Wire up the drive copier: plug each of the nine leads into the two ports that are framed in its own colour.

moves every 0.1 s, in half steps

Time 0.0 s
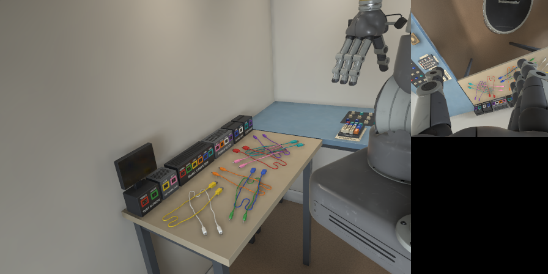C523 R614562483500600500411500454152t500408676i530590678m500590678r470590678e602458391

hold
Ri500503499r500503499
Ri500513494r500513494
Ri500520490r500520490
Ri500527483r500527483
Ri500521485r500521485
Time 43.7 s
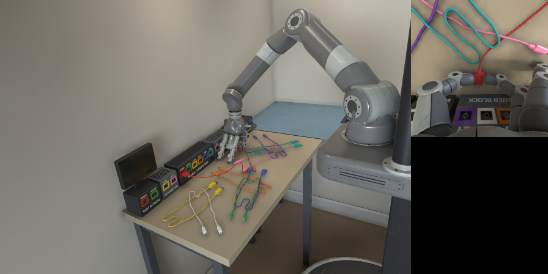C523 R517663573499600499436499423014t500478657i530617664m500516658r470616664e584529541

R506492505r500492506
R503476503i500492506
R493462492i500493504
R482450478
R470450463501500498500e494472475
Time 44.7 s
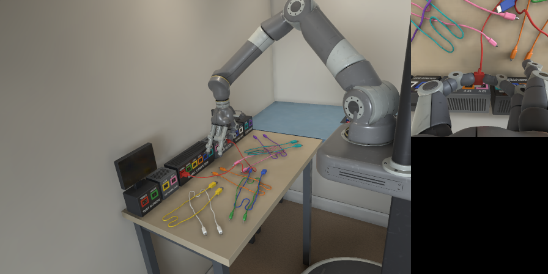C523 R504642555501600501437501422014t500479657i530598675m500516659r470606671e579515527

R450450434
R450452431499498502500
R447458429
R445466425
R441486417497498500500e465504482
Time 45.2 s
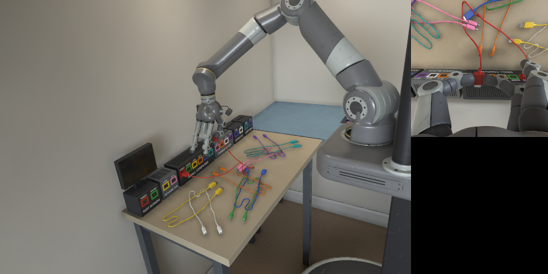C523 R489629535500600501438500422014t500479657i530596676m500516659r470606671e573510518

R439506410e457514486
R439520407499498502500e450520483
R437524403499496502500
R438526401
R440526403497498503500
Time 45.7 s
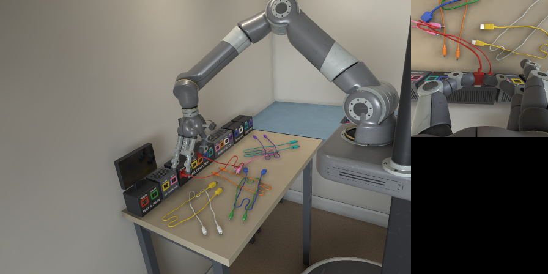C523 R472634509500600499440499420014t500479657i530596676m500516659r470606671e558516512

R438526404497498503500
R438526404
R438528404499498502500
R440528403497496503500
R440526405
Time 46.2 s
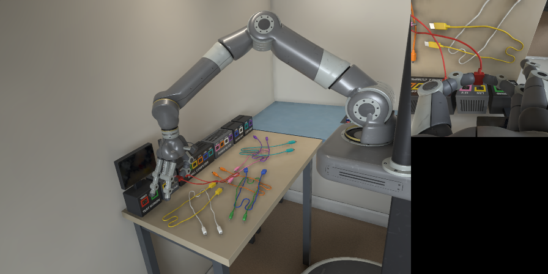C523 R454642481499600497442497419014t500479657i530596676m500516659r470606671e540526502

R443524411e447544457
R450522421500498503500i500499500m500469478
R456518439
R458520463497498503500
R456524485
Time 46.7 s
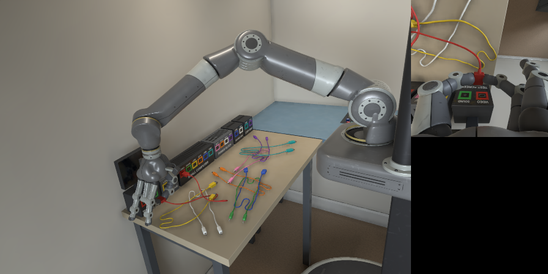C523 R440648462498600497443496418014t500479657i530595676m500516659r470606671e528538490

R462524503
R473518511
R487508510
hold
hold
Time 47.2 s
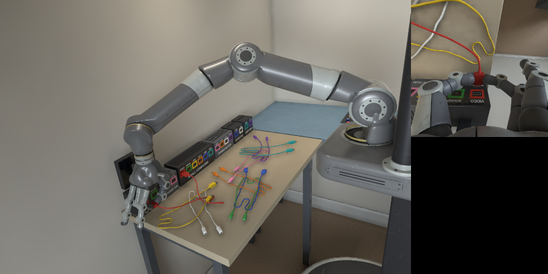C523 R434652464497600496443495418014t500479657i530595676m500516659r470606671e524545489

hold
hold
Ri500509496r500507495
Ri500519489
Ri500519489r500507495
Ri500518487r500507495
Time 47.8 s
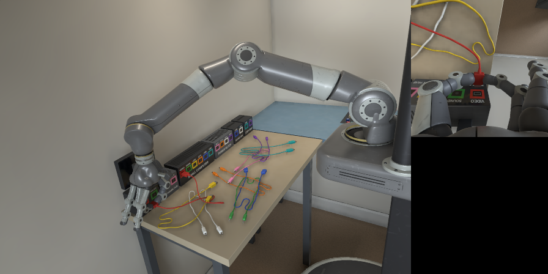C523 R434652464497600496443495418014t500479657i530611668m500516659r470610669e524545489

Ri500515489r500507495
Ri500511491r500507494
Rr500507494
Rr500507494
hold
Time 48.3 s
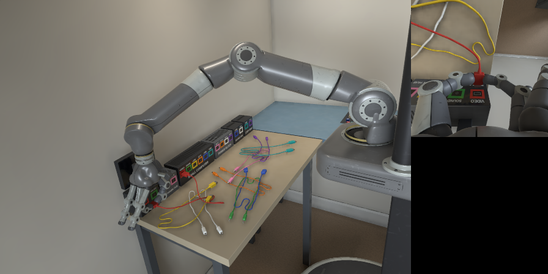C523 R434652464497600496443495418014t500479657i530626656m500516659r470617664e524545489

hold
R489498507495496503500
R482498513491494508500
R482500516492494507500
R487500513495496503500
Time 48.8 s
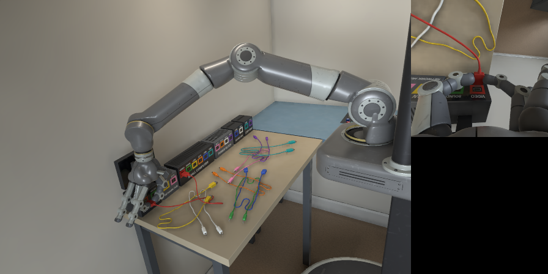C523 R431652466494599491446489416014t500479657i530626656m500516659r470619662e525546492

R489498507
R492498507499500502500
R495500503
hold
R497500503
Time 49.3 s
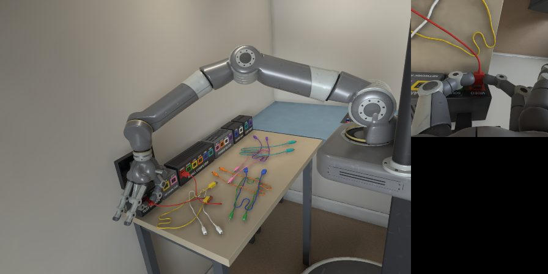C523 R429652467493599490447488416014t500479657i530626656m500516659r470620662e524548493

hold
hold
hold
hold
Rt500512494m500480488r500504496
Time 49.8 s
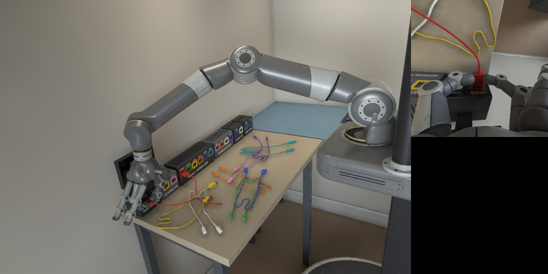C523 R429652467493599490447488416014t500479657i530626656m500516659r470620662e524548493

Rt500502499m500496498r500501499
Rt500499500m500501500r500501500
Rt500498500m500502500r500501499
Rt500497500m500502500r500501499
Rt500495500m500504500r500502499
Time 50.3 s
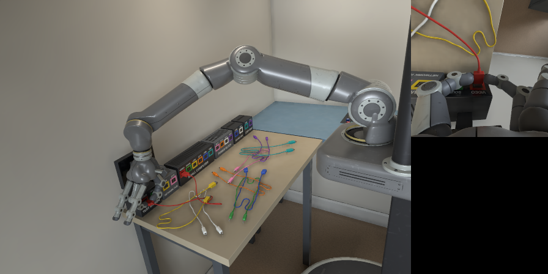C523 R429652467493599490447488416020t500476658i530626656m500519659r470619662e524548493

Ri500499501m500505500r500503497
Rt500499500r500503497
Rr500504497
hold
hold
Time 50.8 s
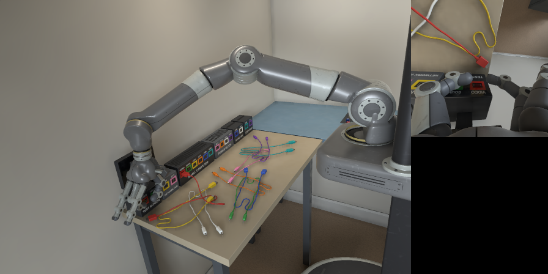C523 R429652467493599490447488416027t500474657i530625656m500524660r470622659e524548493

R500498500
R504498498499500502500r500501499
R508502493496500502500
R512506492495498503500
R514506488495498503500
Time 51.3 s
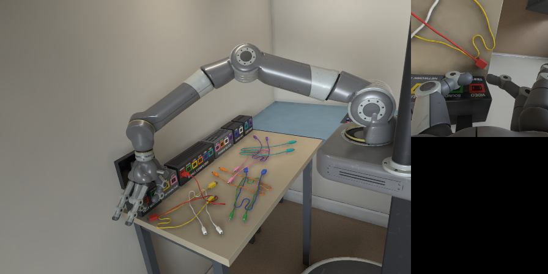C523 R430652466491599488448485416027t500474657i530625656m500524660r470624657e526546495

R514504486492498504500
R513504487492500504500
R512504492493500502500
R507502495
hold
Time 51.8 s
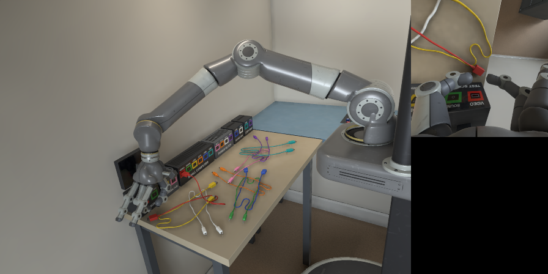C523 R433653463489598482449479417027t500474657i530625656m500524660r470624657e528545499

hold
hold
Rt500505500m500496500
hold
Rm500496500
Rt500503500m500496500
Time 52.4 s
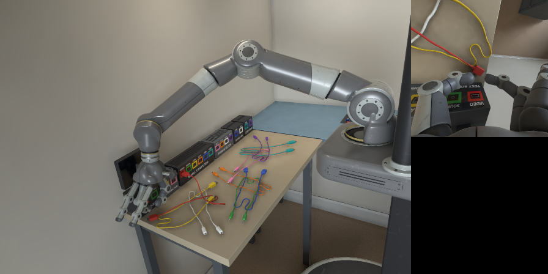C523 R433653463489598482449479417019t500478657i530625656m500520660r470624657e528545499

Rt500503500m500496500
Rt500503500m500496500
Rt500503500m500496500
Rt500504500m500496500
Rt500504500m500496500
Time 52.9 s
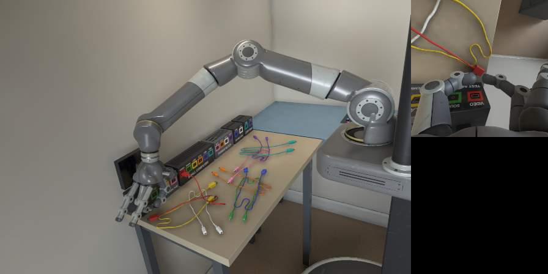C523 R433653463489598482449479417009t500482658i530625656m500514660r470624657e528545499

Rt500504500m500496501
Rt500504500m500496501
Rt500504500m500495500
Rt500504500m500496500
Rt500505500
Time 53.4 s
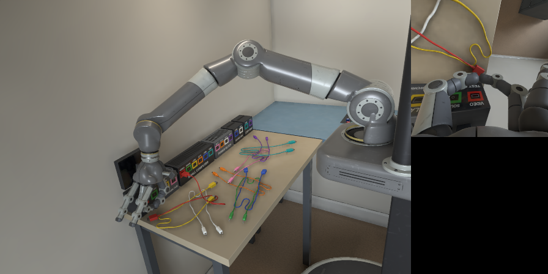C523 R433653463489598482449479417000t500487658i530625656m500508660r470624657e528545499

Rt500501499i500499501m500498499
Rt500502498i500497503m500496497r500496504
Ri500495505m500495497r500493506
Ri500494505r500493506
Ri500495504
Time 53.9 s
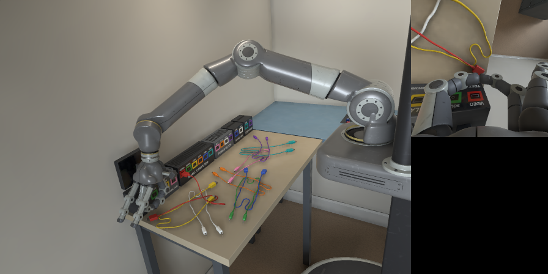C523 R433653463489598482449479417000t500488658i530618663m500508660r470618663e528545499

Rm500496499r500496503
Ri500501499
Rt500501499i500502498m500497498
Rm500497498r500497502
hold
Rt500501499r500497502
Ri500505496r500497502
Rm500498499
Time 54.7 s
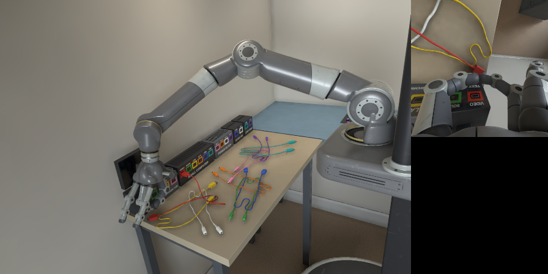C523 R433653463489598482449479417000t500487658i530612668m500507660r470611667e528545499

R499500502
R496500505
R495498506
R495498506t500501499
R493500505
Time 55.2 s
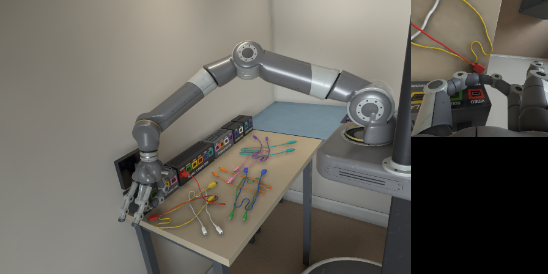C523 R432653464489598482449479417000t500487658i530612667m500507660r470611668e528546499

R493500505
R495500503
hold
R497498500
hold
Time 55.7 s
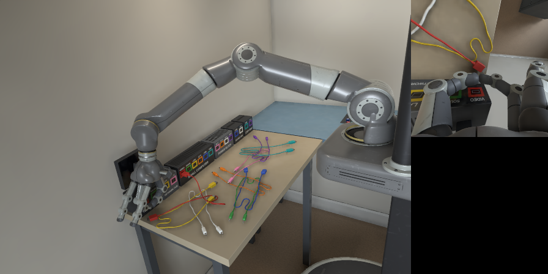C523 R431653465489598482449479417000t500487658i530612667m500507660r470611668e527547499

R500498503
R502500504
R502502504
R499504502
hold
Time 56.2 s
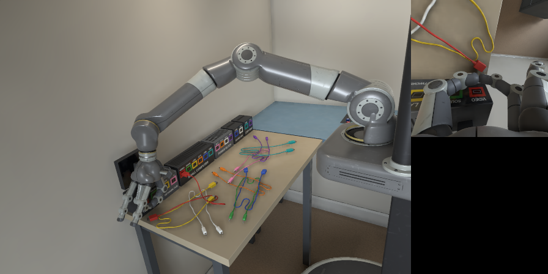C523 R431654465489598482449479417000t500487658i530612667m500507660r470611668e527547499

R497498497
hold
R499496502
R502498504
R500500503t500501499
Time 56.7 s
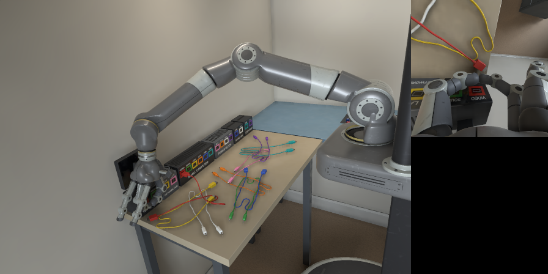C523 R431653465489598482449479417000t500487658i530612667m500507660r470611668e527547499

hold
hold
hold
hold
R505486497501504498500
R512472492502510494500
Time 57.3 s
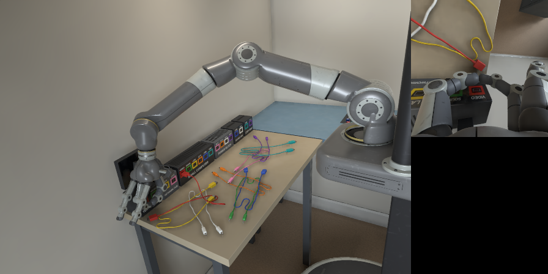C523 R431651465490598483446480418000t500487657i530612667m500507660r470611668e527546498

R522474482504522488500
R534486474507536482500e500478472
R547490464506552474500
R559488458504564467500
R566484453500570462500
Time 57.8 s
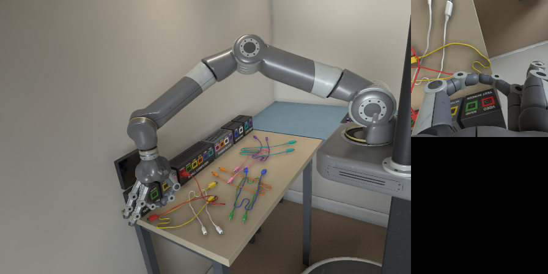C523 R444647456506599488413500451000t500487657i530612667m500507660r470611668e527539490

R569486450494574459500
R564488456489572463500
R556490463488562470500
R544496471488548477500
R532502477488536486500
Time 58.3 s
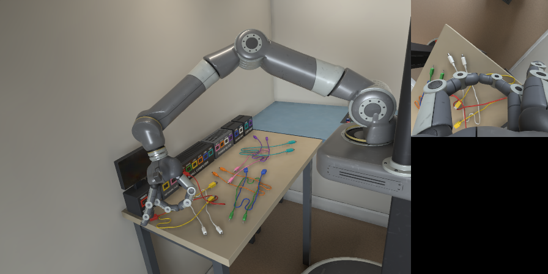C523 R460645445522593470403525506000t500487657i530612667m500507660r470611668e529536490

R517514488493520492500
R507522495495506496500
R501528498
R499526502500500500500
R502524501
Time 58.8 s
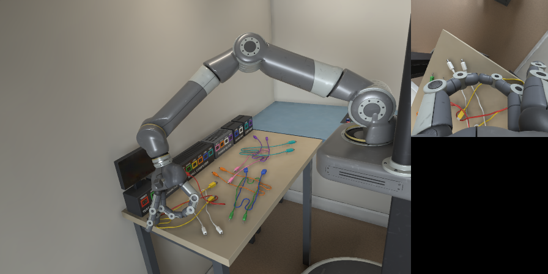C523 R461651444523591466404528511000t500487657i530612667m500507660r470611668e528539492

R500520500
R500512500t500504498i500505496m500494496r500501499
Rt500509495i500504497m500486491r500499500
R493508505t500514491i500502499m500478484r500496502
R487506513498500496500t500514491i500499501r500492505
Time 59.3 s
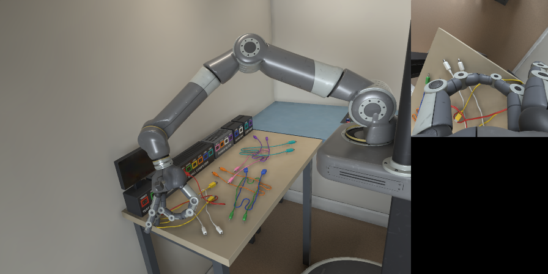C523 R460652444521592467404525511000t500489656i530613667m500505659r470607670e528539491

R481506521i500497502r500493504
R479508526t500514492i500496503m500479486r500493504
R483510530r500493503e488532511
R491510534i500497502r500494503
R498510534i500498501
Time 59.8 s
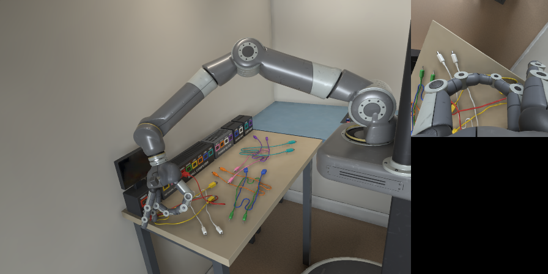C523 R455652450520592467404524510000t500489657i530608670m500506659r470598674e527542493

R503510528
R504504514i500498501
R503494500i500496502
R501482496i500496502r500496502
R501470496i500496502
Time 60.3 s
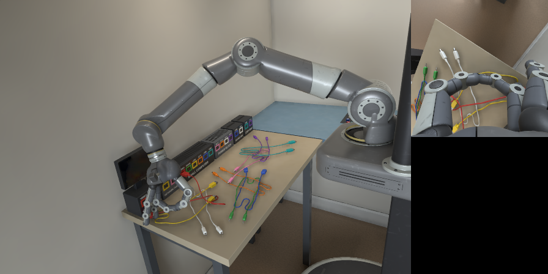C523 R455649452522592467404527511000t500489657i530603673m500506659r470596676e527542494

R501462498i500495502
R501460498i500495502
R500468500i500495502
R500478500t500511493i500493503m500481487r500496502
Rt500507495i500491504m500486491r500491504
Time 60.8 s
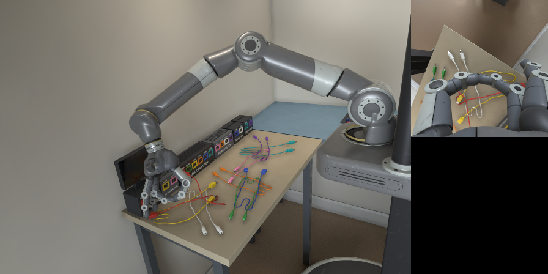C523 R456641452522591466404527511000t500489657i530595676m500506659r470593677e529538493

Rt500503497i500491504m500492495r500491503
Rt500500499i500491503m500498498r500491503
Rt500498500i500499500m500501500r500502499
Ri500511495m500501500r500513495
Ri500517493r500518492
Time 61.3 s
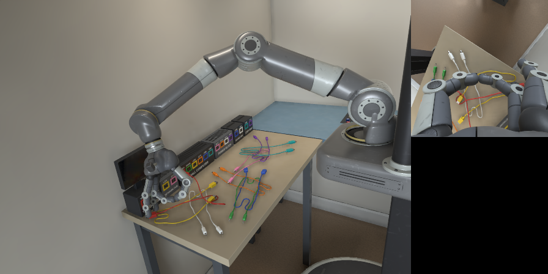C523 R456641452523591466405528511000t500486657i530593677m500507659r470593677e529538493

R499500502500498500500i500514494r500515493
R493502505503488503500t500496500i500513493m500505500r500514493
R484506507508476506500t500489501i500516490m500514501r500517489
R473510511510462510500t500484501i500519487m500519501r500516489
R465514515513448516500i500514489m500515501r500513490
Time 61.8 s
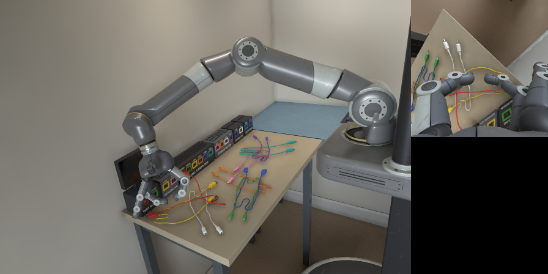C523 R451642455523594477403522490024t500475658i530619662m500522660r470619662e526541489

R457518522516434521500t500493500i500508493r500508493
R450520524516426525500m500503500
R450520524513426526500r500503497
R453520524509430528500t500500501r500505496
R461520520504442524500m500499500
